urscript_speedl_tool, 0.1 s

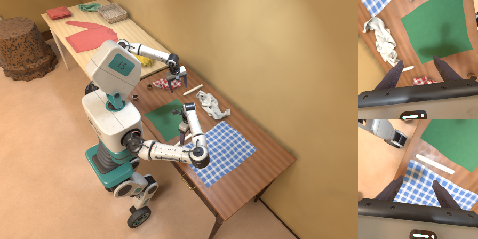R 84 1183 846, 0 100 0, 54 0 84, 90. L 34 1098 1191, 16 98 13, -92 20 -34, 92. Base. Camera 2118, 3 77 64, 100 -3 0

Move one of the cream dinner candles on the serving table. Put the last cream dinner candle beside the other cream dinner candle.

speedl(in_tool([0.021, 0.021, 0.028, 0.01, 0.00, 0.72]), a=5) # right
rq_move(84) # right
speedl(in_tool([-0.050, -0.035, 0.062, 0.14, -0.03, -0.73]), a=5) # left
rq_move(78) # left
set_base([0.000, 0.000, 0.00])
